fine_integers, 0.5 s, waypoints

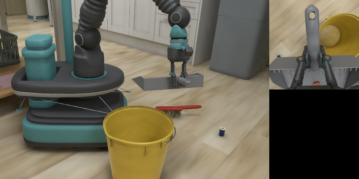R 429 -354 434, 5 -23 -97, -98 -17 -1, 20. Camera 205 -1216 798, 7 91 -42, 100 -6 4
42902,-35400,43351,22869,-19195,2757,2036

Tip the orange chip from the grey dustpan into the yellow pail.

33248,-44494,41360,20003,-22037,2223,64
